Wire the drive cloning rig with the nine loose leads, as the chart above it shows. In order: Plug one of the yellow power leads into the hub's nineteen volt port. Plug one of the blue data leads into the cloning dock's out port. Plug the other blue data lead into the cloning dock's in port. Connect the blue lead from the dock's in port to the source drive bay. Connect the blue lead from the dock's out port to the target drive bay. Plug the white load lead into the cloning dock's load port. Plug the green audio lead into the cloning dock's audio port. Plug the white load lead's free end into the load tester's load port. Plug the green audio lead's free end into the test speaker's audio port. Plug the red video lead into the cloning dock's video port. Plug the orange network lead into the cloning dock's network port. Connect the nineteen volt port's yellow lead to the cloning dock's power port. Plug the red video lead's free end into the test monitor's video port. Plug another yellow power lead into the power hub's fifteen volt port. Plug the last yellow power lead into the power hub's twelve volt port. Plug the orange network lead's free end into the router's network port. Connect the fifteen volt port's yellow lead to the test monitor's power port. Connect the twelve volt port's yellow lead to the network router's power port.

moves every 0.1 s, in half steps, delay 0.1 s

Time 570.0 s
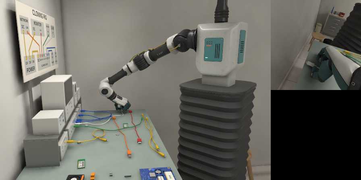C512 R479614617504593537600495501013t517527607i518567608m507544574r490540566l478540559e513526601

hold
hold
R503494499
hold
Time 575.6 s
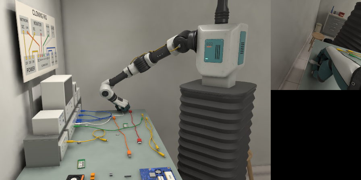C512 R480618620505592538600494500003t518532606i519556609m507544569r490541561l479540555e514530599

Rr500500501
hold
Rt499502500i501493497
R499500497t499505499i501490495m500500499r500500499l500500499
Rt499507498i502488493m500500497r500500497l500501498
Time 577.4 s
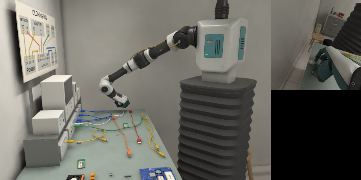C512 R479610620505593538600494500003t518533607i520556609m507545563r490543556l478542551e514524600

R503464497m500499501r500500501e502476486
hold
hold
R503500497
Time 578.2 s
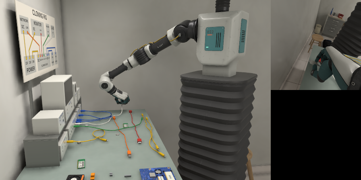C512 R480605620505593538600494500003t519532607i518556609m507544563r490543557l478542551e514518599

R494456484501488494500
R484432476502478490500
R475416467500470489500
R465414461502458490500
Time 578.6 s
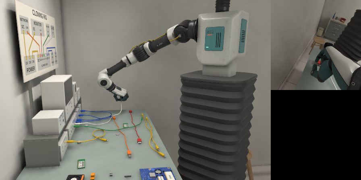C512 R477596617505592539599490510003t519532607i518556609m507544563r490543557l478542551e513513601

R457424458503452493500t499503498
R453444458503448499500t499502499i501494496
R449460461501448503500
R449474463498448504500l500499501
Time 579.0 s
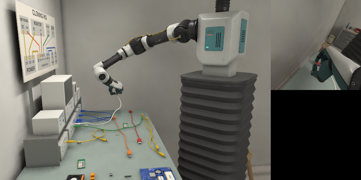C512 R468584609495591540590486542003t519532607i518556609m507544563r490543557l478542551e507501600

R447482462498448506500m500500501
R446486464497446507500
R443488465497446507500
R442492468496448505500
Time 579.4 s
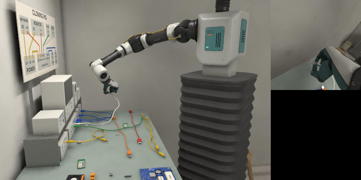C512 R456581602478592534570490571003t519532607i518556609m507544564r490543557l478541552e505498599

R437496469496448505500
R434498472495448507500t499502498i501493496
R433500473495448507500t499503498m500500499l501500499
R438500478496452505500t499504498i502491495
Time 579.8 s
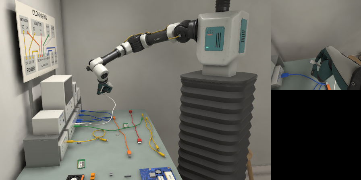C512 R443581596466592521541495591003t519532607i518556609m507544564r490543557l478541552e505498598

R442500482497458503500t499505497i502491494r500500499l500501499
R448498489497464503500t499506496i502490493m500501499
R450496494498470504500t500507496i502489493
R451492497498472504500
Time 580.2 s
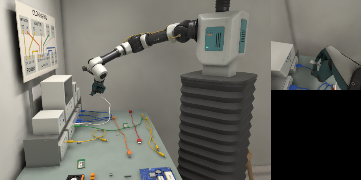C512 R431582592460591508515498599003t518533607i518556609m507545563r490543556l478542551e505498598

R453492497499474502500t500505497i502490494
R457490499499476502500t499506496i502490493
R466494498501482503500i502489493
R479494498501488503500t499505497i502490494
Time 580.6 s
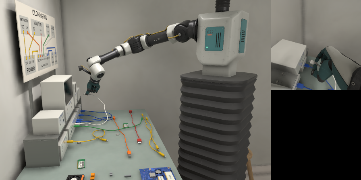C512 R422581592458591501498498600003t518533607i518556609m507545563r490543556l478542551e505500597

Rt499504497i502491494
Rt499501498i501494496
Ri501493496m500499501
Rr500500501l501500501
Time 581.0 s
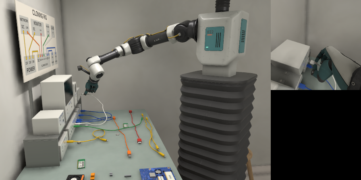C512 R420581591458591500495498600003t518532607i518556609m507545563r490543556l478542551e505501597

hold
hold
R498496499501498498500
R496496500502494494500
R494496499503492493500
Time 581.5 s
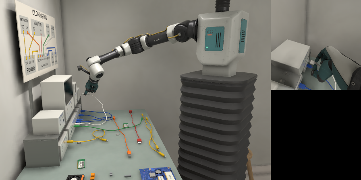C512 R420581592458591500494498600003t518532607i518556609m507544564r490543557l478542552e505501597

R494496498503492493500
R494496498503492493500
R494496498502492494500
R494494499503494497500
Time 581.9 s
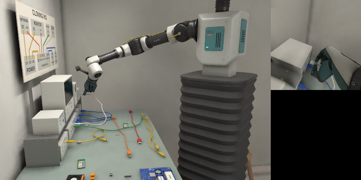C512 R418581591463593500489496599003t518532607i518556609m507544564r490543557l478542552e505503596

R496496498503496499500
R498496499
R500498500
R502498501500500500500
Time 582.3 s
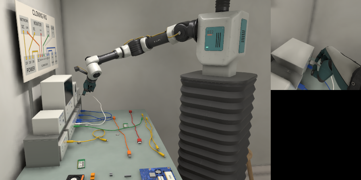C512 R417581591464593500486495599003t518532607i518556609m507544564r490543557l478542552e505505596

R503500499
R503500499
R502500501
hold
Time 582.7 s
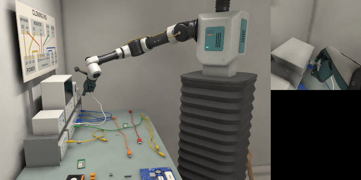C512 R417582592465593500486495599003t518532607i518556609m507544564r490543557l478542552e505505596

hold
R503498499
R502498501
hold
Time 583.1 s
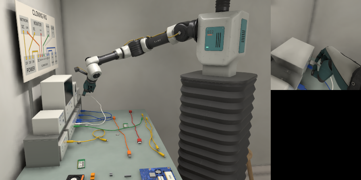C512 R417582592464593500486495599003t518532607i518555609m507544564r490543557l478542552e505506595

R501494498
hold
R499492497
Rt500503498r500500499
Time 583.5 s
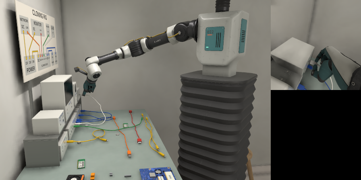C512 R417582592464593500486495599003t517532607i518556609m507544564r490543557l478542552e505506595

hold
Rt501504498i502492495l500500499
Rt501505497i502491494m500501499
Ri502490494
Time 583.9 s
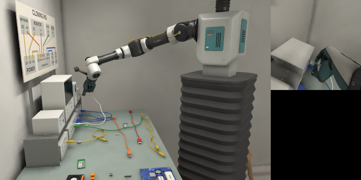C512 R416582592464593500486495599003t517532607i518556609m507544564r490543556l478542552e505506595

R501496498500502500500t501512493i503484489m500500501r500500501l500499501
R501496498500504500500t503520487i506478482
R501496498500508500500t504524484i507475478m500500501
R498496499500510500500t504525483i507473477m500500499r500500499l501501500
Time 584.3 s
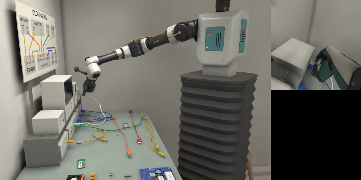C512 R416582592464593500487495599003t517533607i518556609m507545564r490543557l478541552e505506595

R498496499500512500500l501501499
R497496497500510500500
R499496493500508500500
R497498492
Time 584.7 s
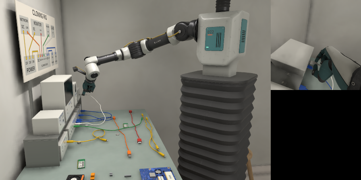C512 R416581592465594502494495600002t516534607i518556610m507545563r490543556l479542551e505509593

R497498492
R496496494
R495496496
R494496498
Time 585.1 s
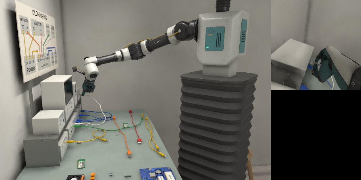C512 R416582591465594503496495600002t517534607i518557610m507545563r490542556l479542551e504511592

R494496498
R494496498
hold
hold
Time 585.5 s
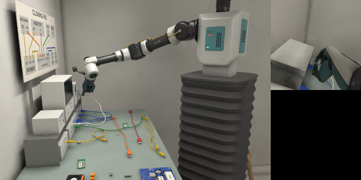C512 R416582592465594503496495600002t516534607i518557610m507545563r490542556l479542551e504511592

R494496498
hold
R494496499
R493496501
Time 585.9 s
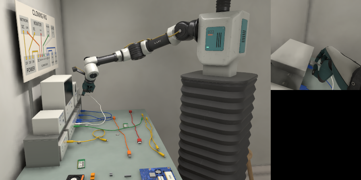C512 R416582592465594503496495600002t516534607i518557610m507545563r490542556l479542551e504511592

R494496499
R493496497
R494496493
R493496491
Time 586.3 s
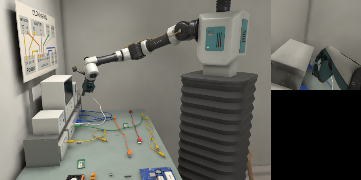C512 R416582592465594503495495600002t516534607i518557610m507545563r490542556l479542551e504511592

hold
hold
R495494496
R494494498
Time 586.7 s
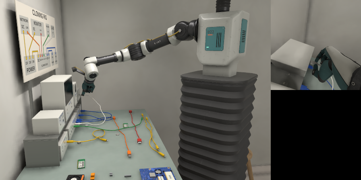C512 R416582591465594503496495600002t516534607i518557610m507545563r490542556l479542551e504511591

hold
hold
R493496497502502501500
R491496496502504501500
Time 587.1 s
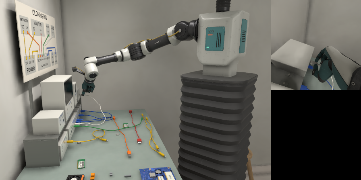C512 R416582592465594503496495600002t516534607i518557610m507545563r490542556l479542551e504511591

R488494497500506500500t507524484i508472475r499501499
R486494496500506500500
R486494496
R486496498
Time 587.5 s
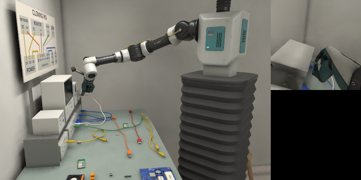C512 R415582591465594504499495600002t515534607i518557610m507545563r490543556l478542551e504513589

R486494498
R484496497t506525482i507473477
hold
hold
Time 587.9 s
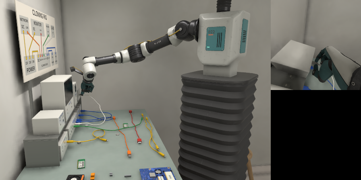C512 R414581591465594505500495600002t515534607i518557610m507545563r490543556l478542551e503514587

hold
R497496501
R504496502t506519488i505478484
R504498500t502507497i502491496
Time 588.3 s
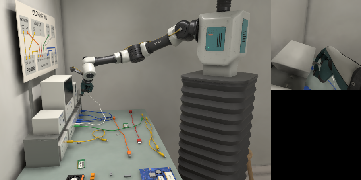C512 R414581591465594505500495600001t513534607i518557610m507545563r490543556l478542551e503514587

Rt500499500i500501500
Rt499496500i499503500
Rt500494500i499506499
Rt501489501i498512498m500499505r500498504l500498504
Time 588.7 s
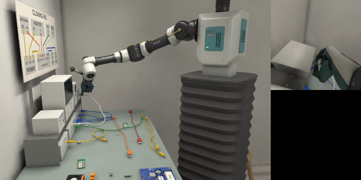C512 R414581591465594505500495600003t513533607i518558610m507545563r490543556l478542551e503513589

Rt503492500i499508498m500498507l500499503
Rt503499500m500498507r500498507l501498506
Rt503503499i500500499m499500506r500500504l500500503
Rr500500504l500500503
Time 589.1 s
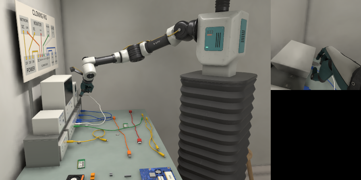C512 R414582591465594505500495600016t515524607i517568608m507543570r490541560l478540555e503513589

Ri500499500m500501503l500500502
Rr500500502
Rt500501500
Rr500499501l501500501
R509490499500504500500r500499501
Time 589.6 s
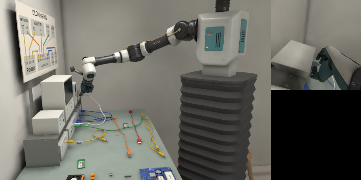C512 R414582591465594505500495600013t517527606i517567608m507543574r490541565l478540559e503513589

R517480501500508500500l501499501
R528476501501514503500
R536482498499520506500
R545492496500530511500
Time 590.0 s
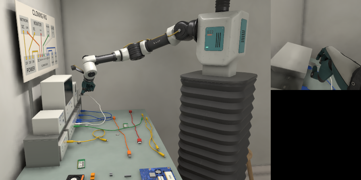C512 R417579592464593507506495600012t517528606i517567608m507543574r490540566l479539560e504511591

R555498493501538513500
R571502491504548517500
R585506489506554518500
R601510489506554516500
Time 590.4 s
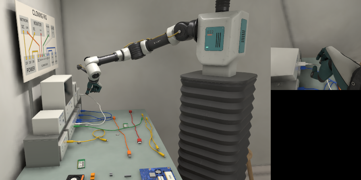C512 R428579591459589518533496594012t517528606i517567608m507543574r490540566l479539560e505510593

R617514487504550511500
R625516488502544505500t501503499i501497499
R631516489501540503500t501511496i502489495m500500498r500500498l500501498
R631518489500538500500t501505498i501495498m499500500r501500500l500500499
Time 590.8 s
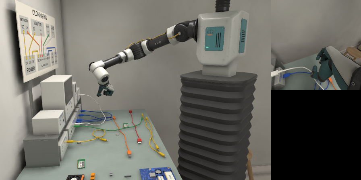C512 R450582589461585534561497579010t517529606i518565607m507543574r490540566l479539560e507510596

R631518489498536499500t501512495i502489495m500500498r500501498l500500498
R629518488498536499500t500498501i500500501m500500501r500500501l500500501
R630518486498536499500t501505499i501494499m500500498r500500499l500500499
R627520483498540499500t499492504i498508504m500500502r500500502l500500502
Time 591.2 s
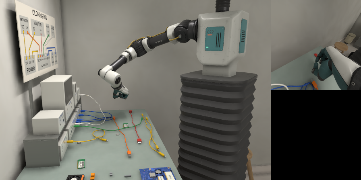C512 R476586588469585542578498562000t518537603i519556604m506543573r490540565l479539558e509505601

R630524482498544499500
R621528476498550499500
R608530470498556499500
R584534462498562499500
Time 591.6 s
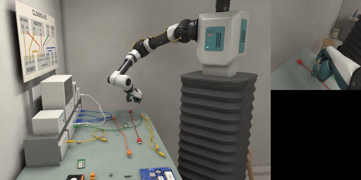C512 R500591585482585549593499537007t517531606i518563607m506543574r490540566l478539560e512506604

R549536458497564501500
R512538453499564502500
R482538451499564502500
R477544453500558500500
